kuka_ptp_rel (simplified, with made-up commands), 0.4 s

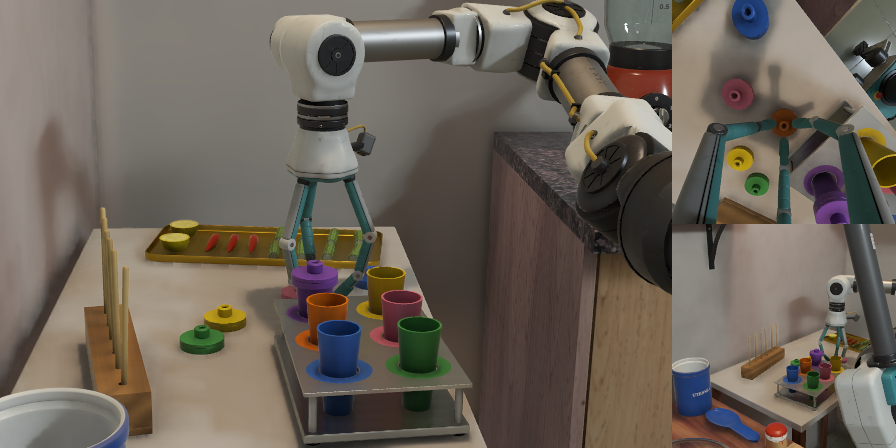R joints 55 111 -30 116 -72 90 97, 402 -449 845, 0 0 -100, -14 99 0, 28, tips 0 -20 199, 18 11 200, -17 10 199. Torso joints 132. Camera 657 807 1301, -20 -94 -28, -98 21 1

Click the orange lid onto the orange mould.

PTP_REL {A1 -0.03, A2 0.00, A3 -2.25, A4 0.77, A5 -1.01, A6 -2.18, A7 0.14}
GRIP(18.8)
SET_thumb({thumb_x 0.0, thumb_y 4.2, thumb_z -0.1})
SET_index({index_x -4.8, index_y -3.1, index_z -0.2})
SET_middle({middle_x 3.2, middle_y -2.2, middle_z 0.1})
